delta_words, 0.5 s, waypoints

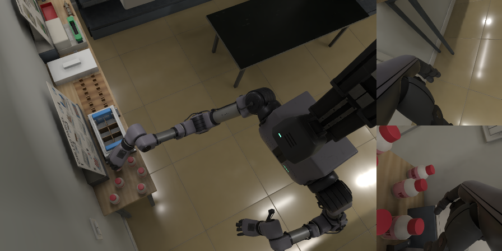R -268 1382 352, -55 83 7, -26 -8 -96, 33, tips 15 12 124, 23 75 126, 5 44 74, -11 40 66, -27 37 59. L 428 1497 56, 32 94 -10, 92 -33 -20, 96, tips 15 12 123, 26 -105 124, 5 -106 125, -16 -106 122, -40 -102 103. Base. Camera 2369, 7 93 37, 100 -7 0

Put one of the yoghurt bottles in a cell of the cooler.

R down 39 tipaway 0 close 7t500507500i500499500m500500499r500500499l500500500 Lt500500500i500500500m500500500 B500500500
